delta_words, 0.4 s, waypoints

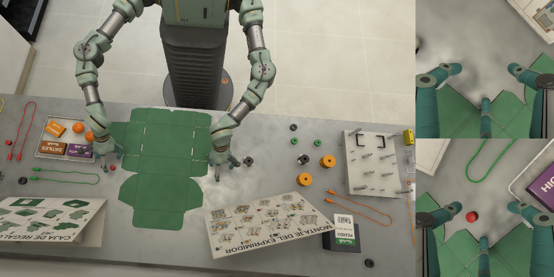R -418 1120 248, -11 90 -43, -10 42 90, 83, tips 0 -50 147, 44 25 147, -42 22 146. L 79 1120 210, 4 90 -44, -24 -42 -88, 83, tips 0 51 147, 44 -25 147, -42 -21 145. Base. Camera 1149, 2 95 30, 100 -2 0

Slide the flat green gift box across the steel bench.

R right 1 up 1 tipleft 1 open 6t500500500i500501500m495507501 L left 1 up 1 tipright 1 open 6t500499500i501500500m496491502 B500500500
